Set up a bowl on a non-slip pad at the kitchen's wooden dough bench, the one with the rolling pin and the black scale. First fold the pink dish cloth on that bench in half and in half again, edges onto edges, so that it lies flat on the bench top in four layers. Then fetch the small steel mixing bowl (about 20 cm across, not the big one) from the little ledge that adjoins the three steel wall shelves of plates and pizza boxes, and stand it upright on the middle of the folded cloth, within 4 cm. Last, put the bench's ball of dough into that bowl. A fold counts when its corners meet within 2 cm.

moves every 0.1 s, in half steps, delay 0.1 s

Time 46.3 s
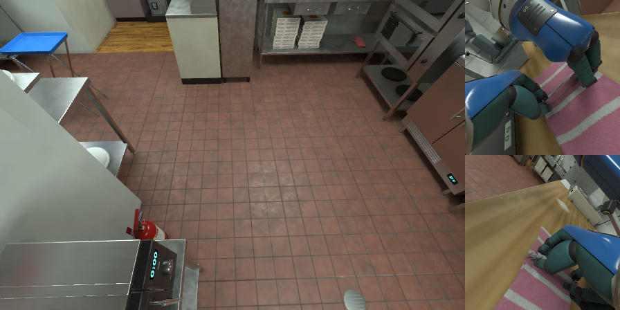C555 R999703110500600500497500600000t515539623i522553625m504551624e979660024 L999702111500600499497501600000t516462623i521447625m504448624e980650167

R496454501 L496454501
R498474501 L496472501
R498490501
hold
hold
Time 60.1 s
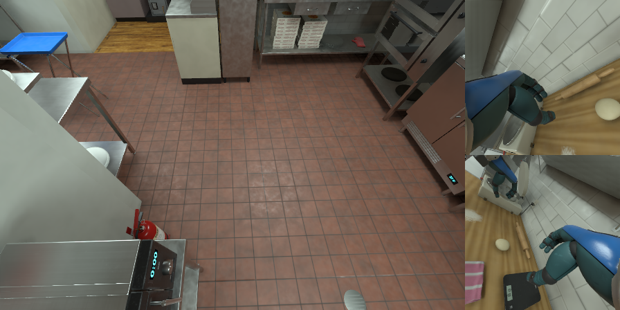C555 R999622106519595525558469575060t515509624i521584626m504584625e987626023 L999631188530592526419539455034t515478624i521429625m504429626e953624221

R518450504510500492500 L497460531503462486500
R518450504510500492500 L498462529503462486500e521482481
R517452504508500493500 L498464529503464486500
R515460505509500495500 L498468524503468486500
R507472502 L497478516504480492500
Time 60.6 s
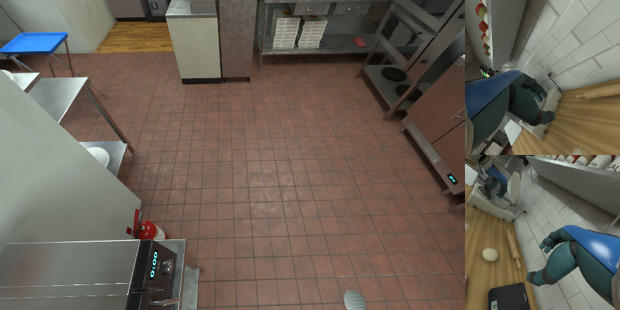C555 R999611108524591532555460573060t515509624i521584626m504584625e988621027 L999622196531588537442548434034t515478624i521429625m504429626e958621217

R502488499
hold
hold
hold
B500502502
B499507505
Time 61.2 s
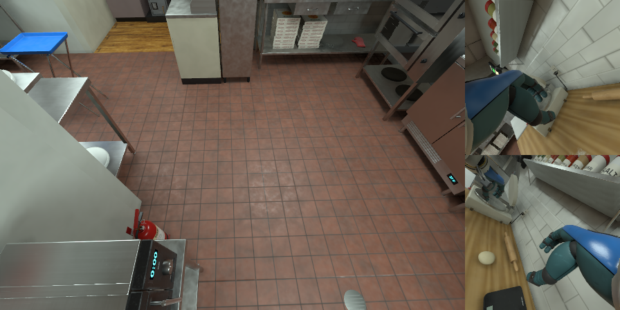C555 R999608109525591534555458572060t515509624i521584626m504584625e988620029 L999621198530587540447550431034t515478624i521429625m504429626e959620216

B498513509
B497518514
L494500513497500499500 B496523518
B495528521
B495533525
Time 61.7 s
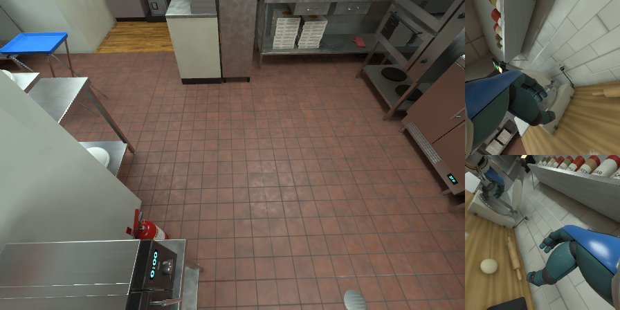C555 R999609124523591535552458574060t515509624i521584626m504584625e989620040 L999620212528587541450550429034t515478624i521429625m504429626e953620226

B494538529
L497498503 B493542532
B491546535
B491550539
B490555542
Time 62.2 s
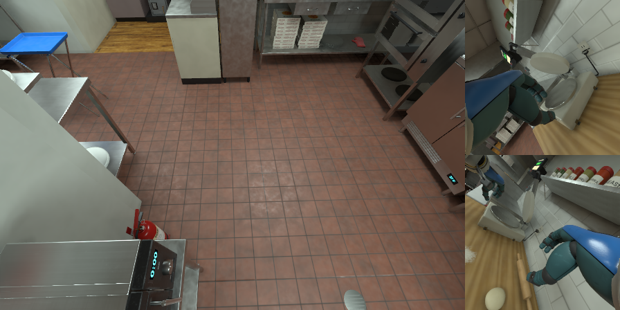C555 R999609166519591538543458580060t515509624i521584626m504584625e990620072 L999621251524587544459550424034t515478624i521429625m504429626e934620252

B489558544
B488562547
B488564550
B487566551
B486569553
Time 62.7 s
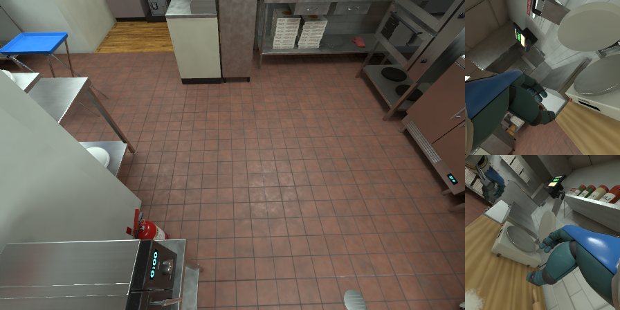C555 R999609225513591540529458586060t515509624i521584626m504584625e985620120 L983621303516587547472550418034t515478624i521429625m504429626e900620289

B486572555
B486574557
B485574557
B485575558
B485577559
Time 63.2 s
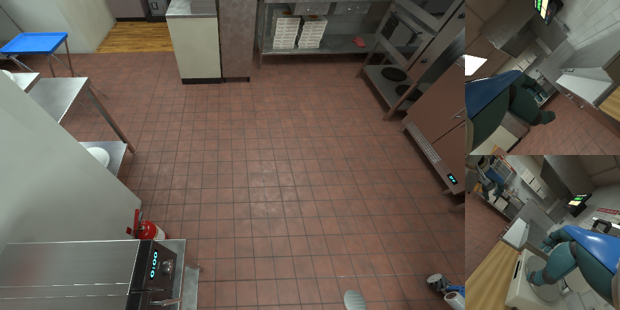C555 R991609289504591542511458590060t515509624i521584626m504584625e968620176 L929621356506587549490550414034t515478624i521429625m504429626e851620325

B485576558
B484576559
B485575558
B485574557
B485574557
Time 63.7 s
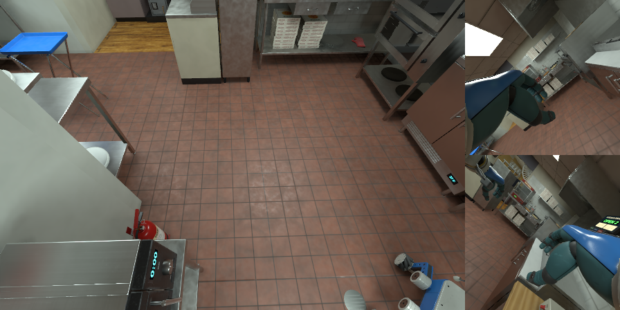C555 R936609346495591542491458590060t515509624i521584626m504584625e939620231 L861621398496587549508550414034t515478624i521429625m504429626e792620351

B486572556
B487570554
B487568552
B487565550
B488562548
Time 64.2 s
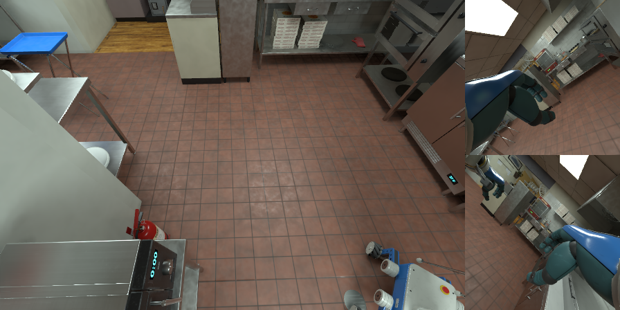C555 R876609388487591540473458587060t515509624i521584626m504584625e901620276 L792621424486587547525550417034t515478624i521429625m504429626e733620364

B489559545
B490556543
B490552540
B491547537
B492543533
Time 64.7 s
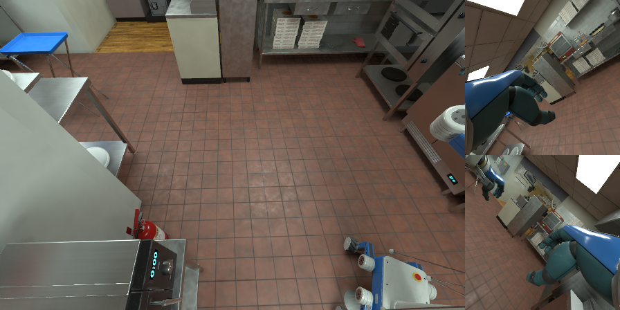C555 R822609412481591537460458582060t515509624i521584626m504584625e864620305 L734621434479587545538550422034t515478624i521429625m504429626e684620366

B494539530
B494535527
B495529522
B496524518
B497519515
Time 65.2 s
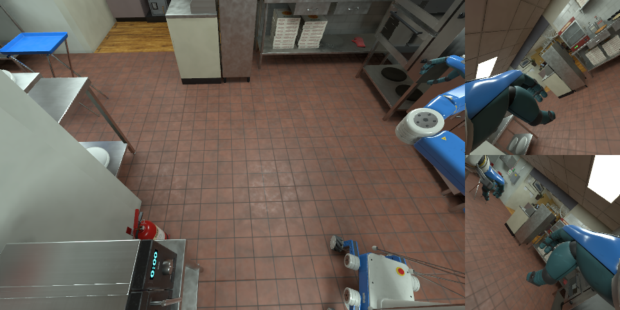C555 R787609422478591535452458577060t515509624i521584626m504584625e837620321 L697621436474587542546550426034t515478624i521429625m504429626e653620363

B498514511
B499509507
hold
B501501501
B504501502
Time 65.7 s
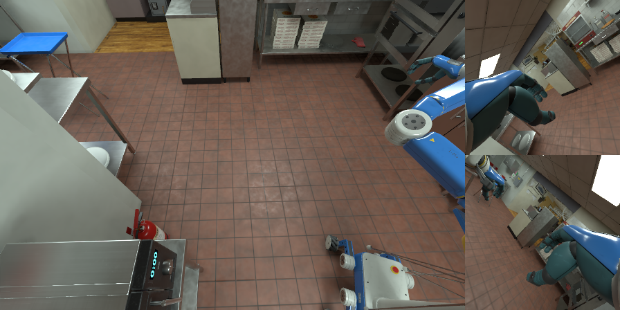C555 R777608425477591535450458576060t515509624i521584626m504584625e828620326 L687621435473587542548550427034t515478624i521429625m504429626e642620361

B508503504
B512505505
B515507507
B519508509
B522509510
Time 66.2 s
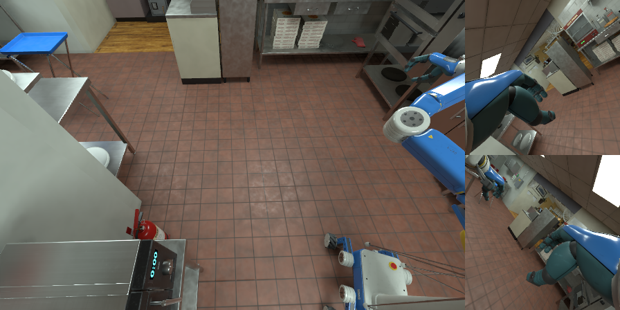C555 R774608431475591534449458575060t515509624i521584626m504584625e826620333 L684620440472587541549550428034t515478624i521429625m504429626e640620365

B525510512
B527511514
B531513515
B534514517
B538516519
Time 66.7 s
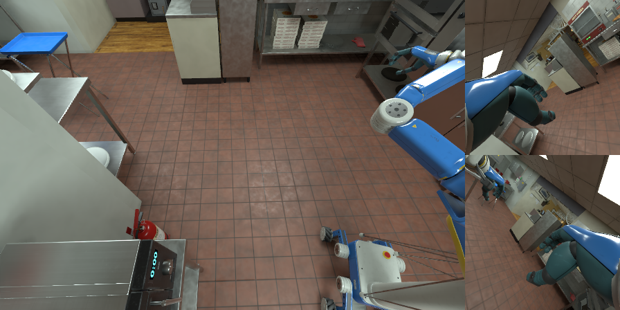C555 R764608448474591533445458572060t515509624i521584626m504584625e821620352 L673620453470587540552550431034t515478624i521429625m504429626e633620375

B540517520
B543519521
B546520523
B548521524
B551522525
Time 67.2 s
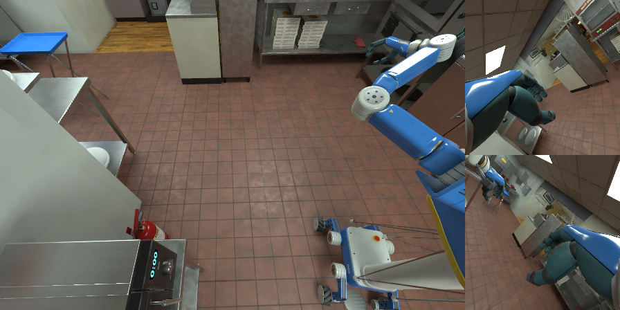C555 R745608475471591531440458568060t515509624i521584626m504584625e810620382 L654620473467587537558550435034t515478624i521429625m504429626e621620391

B553523526
B555524527
B558525528
B559525529
B562527531
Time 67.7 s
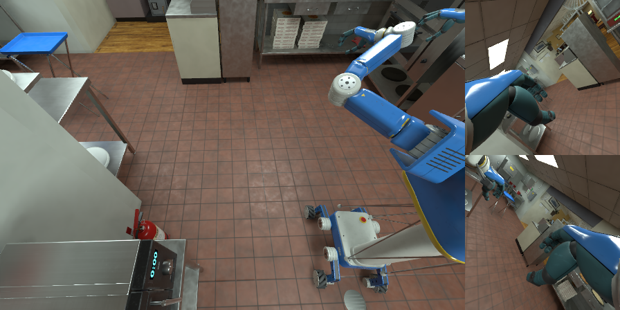C555 R719608507469591528433458561060t515509624i521584626m504584625e793620420 L628620495464587534564550441034t515478624i521429625m504429626e604620410

B564528532
B565529532
B565529532
B567530534
B569530534
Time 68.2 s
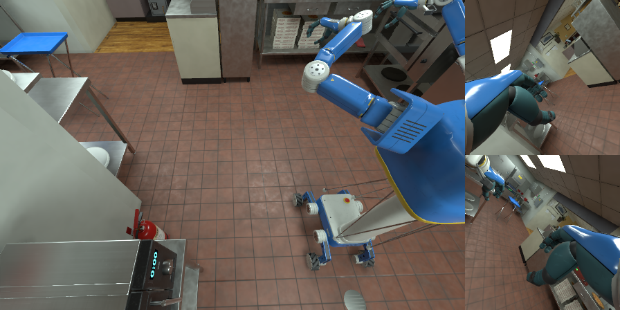C555 R683609541465591524427458553060t515509624i521584626m504584625e767620462 L595621519460587529570550449034t515478624i521429625m504429626e581620431

B569530534
B571531535
B571532535
B571532536
B573533537
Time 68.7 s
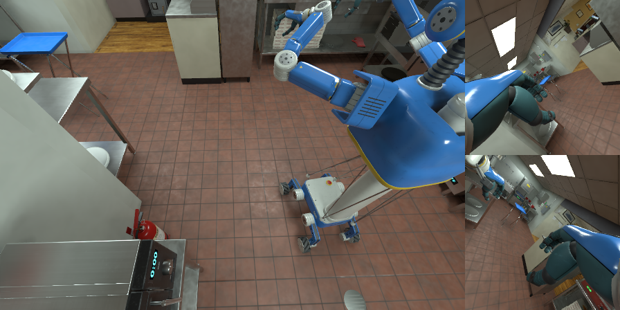C555 R641609573463591519420458543060t515509624i521584626m504584625e734620505 L556621540456587524576550458034t515478624i521429625m504429626e553620451

B572532536
B573532536
B572532535
B572532535
B572532536
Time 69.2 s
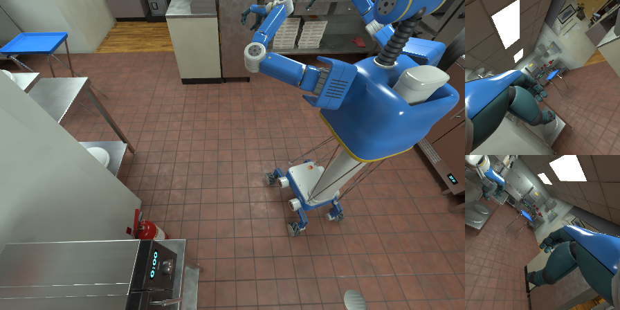C555 R592609600460591514415458533060t515509624i521584626m504584625e694620546 L512621556454587518581550469034t515478624i521429625m504429626e521620468

B570531536
B571531536
B569531534
B568530533
B568530533
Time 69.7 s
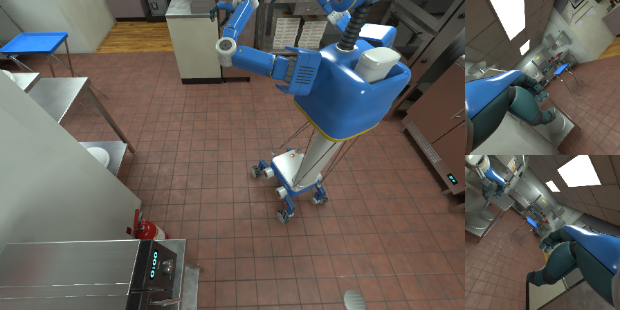C555 R542609620459591509412458521060t515509624i521584626m504584625e650620579 L468621566452587512584550479034t515478624i521429625m504429626e489620479

B566529533
B564529532
B563528532
B561527531
B560526530
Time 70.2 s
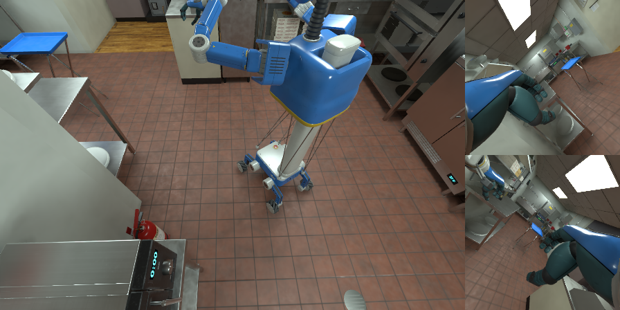C555 R493609632458591504410458511060t515509624i521584626m504584625e605620605 L427621570451587506586550490034t515478624i521429625m504429626e457620487

B558525528
B555523527
B554523527
B551522525
B548521524
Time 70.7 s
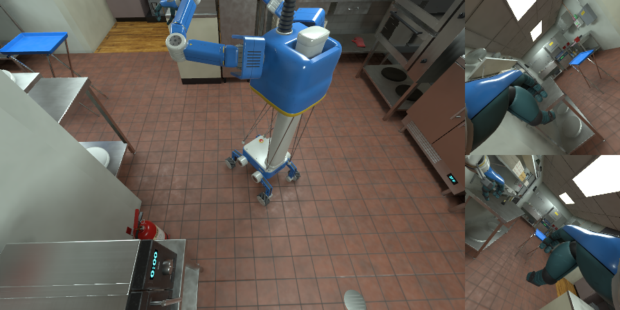C555 R455609638458591500409458502060t515509624i521584626m504584625e564620623 L394621570450587502587550498034t515478624i521429625m504429626e430620490

B546520523
B543519521
B541518520
B537516519
B535514517
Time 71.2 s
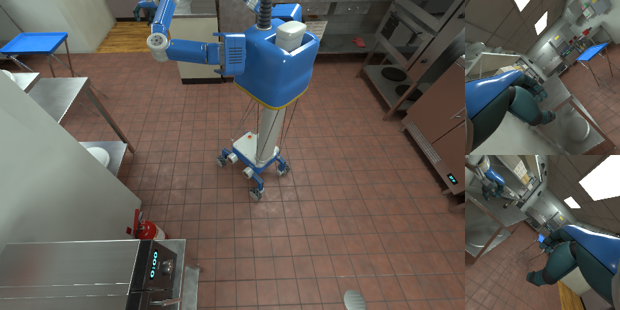C555 R417609640458591497409458494060t515509624i521584626m504584625e531620634 L363621567450587497587550505034t515478624i521429625m504429626e407620491

B532513515
B529512514
B525511513
B522509511
B519508509
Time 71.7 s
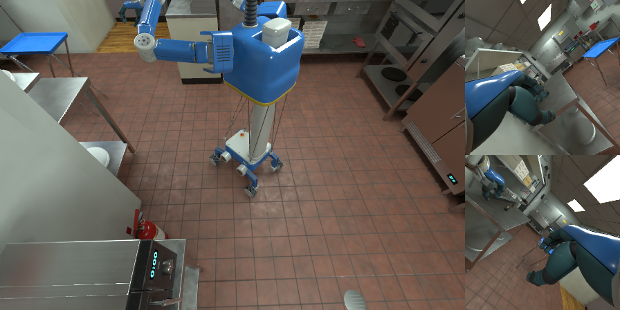C555 R395609640458591494410458489060t515509624i521584626m504584625e508620640 L345621564451587494586550510034t515478624i521429625m504429626e393620490

B515506508
B512505506
B509504504
B506503503
hold
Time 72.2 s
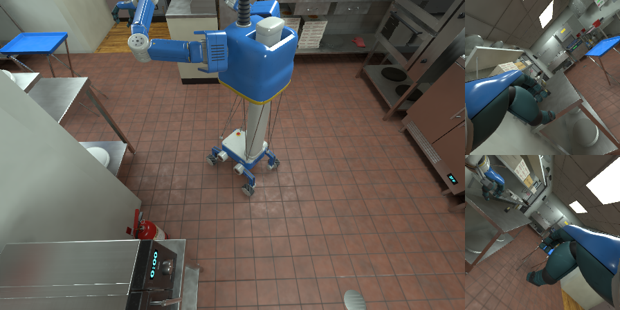C555 R386609639458591494410458487060t515509624i521584626m504584625e497620643 L337621562451587493586550512034t515478624i521429625m504429626e385620489

B503499502
B507498503
B513497506
B518497508
B523496511
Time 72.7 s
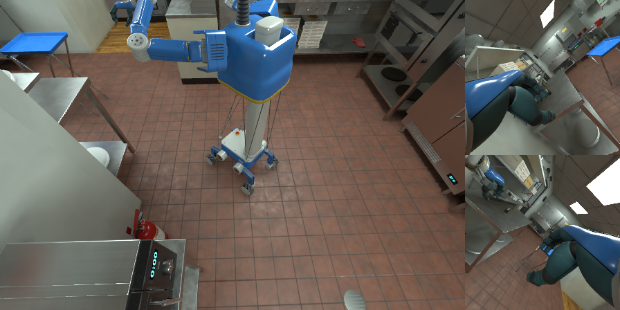C555 R383608640458591493411458486060t515509624i521584626m504584625e493620645 L335620562451587493586550513034t515478624i521429625m504429626e384620490

B528496513
B533495516
B539494518
B543493520
B547493522
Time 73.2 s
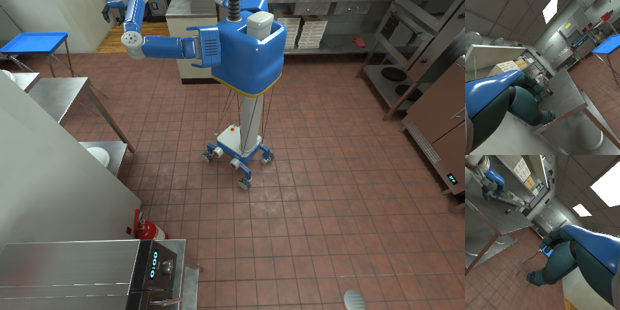C555 R365608645459591491411458481060t515509624i521584626m504584625e476620655 L322620565451587490585550518034t515478624i521429625m504429626e375620496

B551492524
B555492526
B557491528
B561491529
B565490530
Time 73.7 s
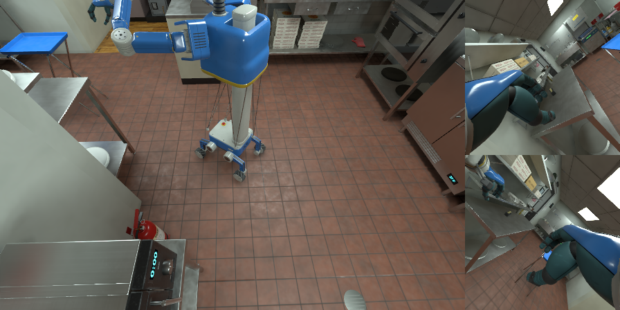C555 R335608652460591487413458473060t515509624i521584626m504584625e446620672 L299621568452587485583550526034t515478624i521429625m504429626e360620503

B567491532
B571490534
B571490534
B574489535
B576489535
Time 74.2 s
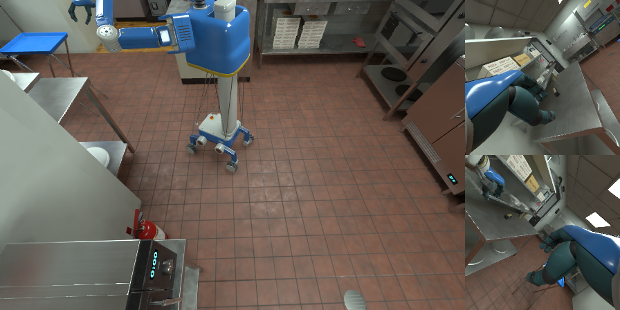C555 R296609657462591482417458463060t515509624i521584626m504584625e405620689 L271621569454587480579550535034t515478624i521429625m504429626e339620512

B576489535
B577490536
B576490536
B576489537
B577489537
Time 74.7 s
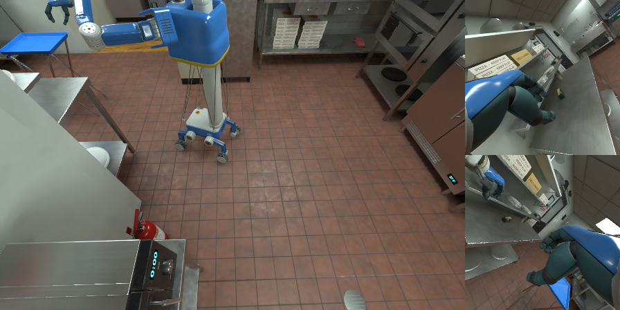C555 R252609657465591477423458452060t515509624i521584626m504584625e357620703 L239621567458587474574550545034t515478624i521429625m504429626e314620518

B576489536
B575489535
B573489535
B571490534
B569491532
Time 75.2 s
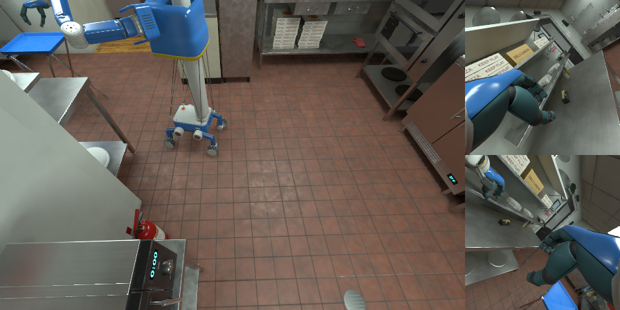C555 R210609651468591473430458443060t515509624i521584626m504584625e307620710 L208621560461587469567550555034t515478624i521429625m504429626e290620521

B567491531
B563491530
B560491529
B557491527
B554492525
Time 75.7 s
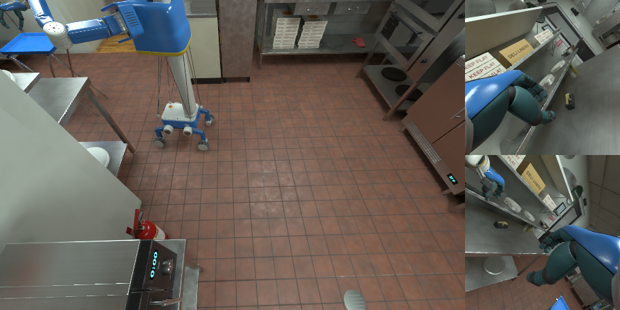C555 R175609641471591469436458435060t515509624i521584626m504584625e264620710 L183621550465587465561550562034t515478624i521429625m504429626e268620521

B549492523
B544493521
B541494520
B537495518
B531495515
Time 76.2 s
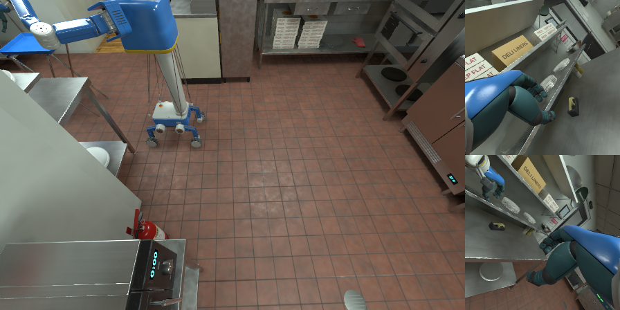C555 R150609631474591467442458430060t515509624i521584626m504584625e232620708 L166621542468587462556550566034t515478624i521429625m504429626e252620520

B526495512
B521496510
B516497508
B510498505
B505499502
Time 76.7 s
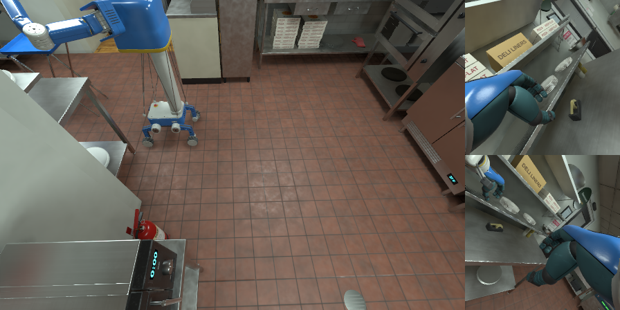C555 R139609626475591466445458428060t515509624i521584626m504584625e216620706 L158621537470587461553550569034t515478624i521429625m504429626e244620518

hold
hold
hold
hold
hold
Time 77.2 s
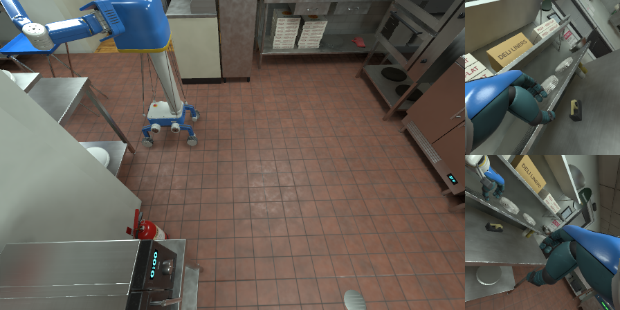C555 R138608626475591466445458428060t515509624i521584626m504584625e214620705 L158620537469587461553550569034t515478624i521429625m504429626e243620518

hold
B504500500
B510500500
B517500501
B522499501
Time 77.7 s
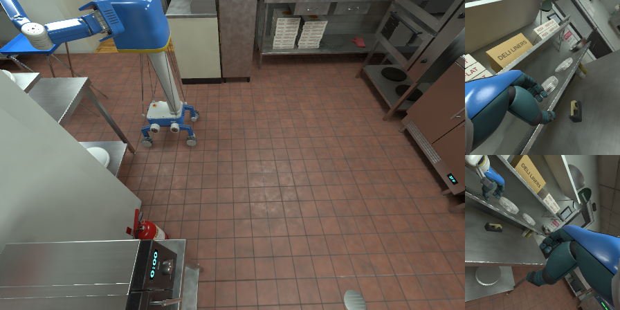C555 R137608626474591466445458428060t515509624i521584626m504584625e213620705 L156620537469587461553550569034t515478624i521429625m504429626e241620518

B529499502
B535499502
B541500502
B546499502
B552499502
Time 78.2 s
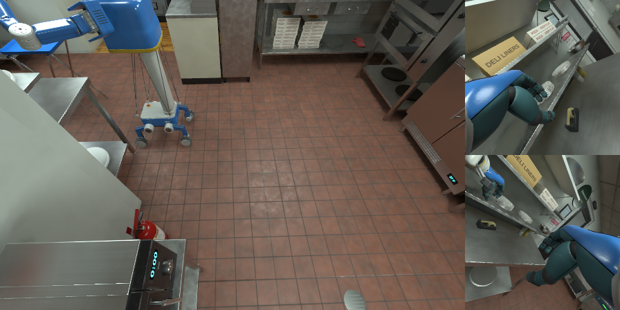C555 R119608624475591466445458428060t515509624i521584626m504584625e196620704 L139620535470587460552550569034t515478624i521429625m504429626e226620517

B557499502
B560499503
B565499503
B567499503
B570499503
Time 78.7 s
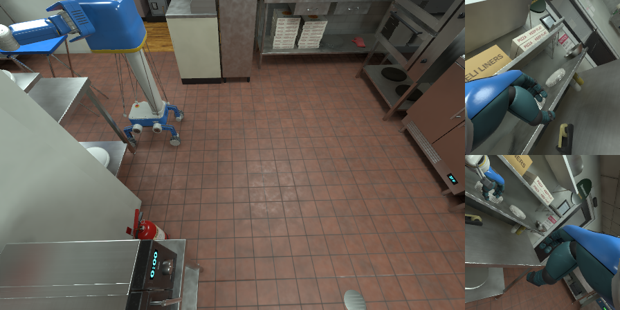C555 R087608621475591466446458427060t515509624i521584626m504584625e166620702 L108621533470587460552550570034t515478624i521429625m504429626e197620516

B573499504
B574499504
B575499503
B576499503
B576499504
